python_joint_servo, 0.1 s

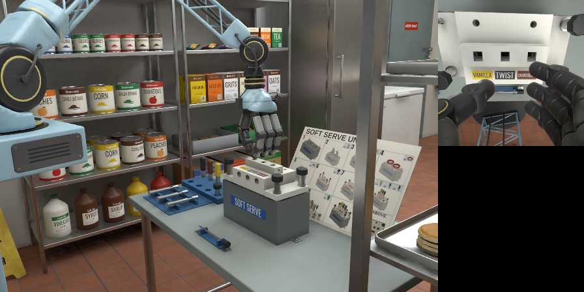R joints -19 46 -48 108 42 47 52, 659 -195 251, -4 -4 -100, -23 -97 5, 42, tips 0 -34 176, 30 32 178, 0 32 178, -30 31 178. Torso joints 615. Base. Camera -203 -892 527, 69 68 -23, 70 -72 -3
arm.servo_j([-0.326, 0.808, -0.836, 1.878, 0.732, 0.822, 0.912])
arm.gripper.move(0.042)
arm.move_thumb(0.000, -0.034, 0.176)
arm.move_index(0.030, 0.032, 0.178)
arm.move_middle(0.000, 0.032, 0.178)
arm.move_ring(-0.030, 0.031, 0.178)
torso.move(0.615)
base.move(0.000, 0.000, 0.000)

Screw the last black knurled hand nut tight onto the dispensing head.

arm.servo_j([-0.359, 0.765, -0.741, 1.884, 0.654, 0.754, 0.612])
arm.move_index(0.030, 0.031, 0.178)
